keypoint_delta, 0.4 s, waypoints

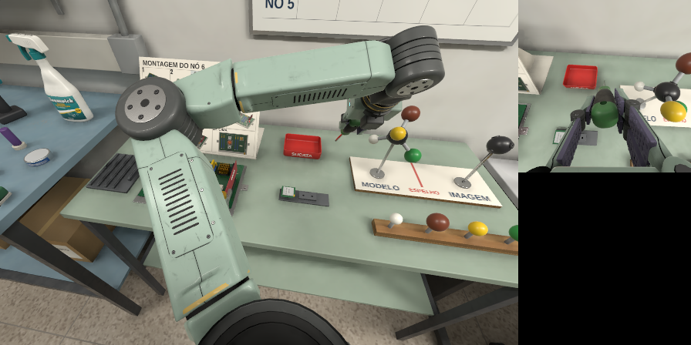R 231 313 472, 9 79 60, 99 -3 -11, 32. Base. Head 9 46. Camera 529, 0 72 70, 100 0 0

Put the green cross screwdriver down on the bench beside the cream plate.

R513582524508486517498489513 B500500500
